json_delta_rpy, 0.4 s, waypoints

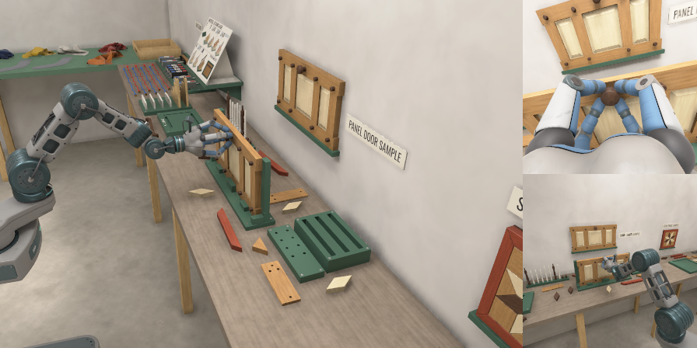R 825 218 239, 100 9 1, 6 -54 -84, 28, tips 0 -23 157, 24 0 157, 0 24 157, -23 0 157. Base. Camera 526 -1198 888, 26 84 -49, 96 -29 2

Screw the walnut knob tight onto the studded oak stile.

{"arm": {"position": {"x": 0.0, "y": -0.7, "z": -0.4}, "rotation": {"roll": -0.1, "pitch": 0.0, "yaw": 0.0}, "grip": 0.22, "thumb": {"thumb_x": 0.0, "thumb_y": -4.0, "thumb_z": 0.0}, "index": {"index_x": 3.0, "index_y": 0.0, "index_z": 0.0}, "middle": {"middle_x": 0.0, "middle_y": 3.0, "middle_z": 0.0}, "ring": {"ring_x": -3.0, "ring_y": 0.0, "ring_z": 0.0}}}
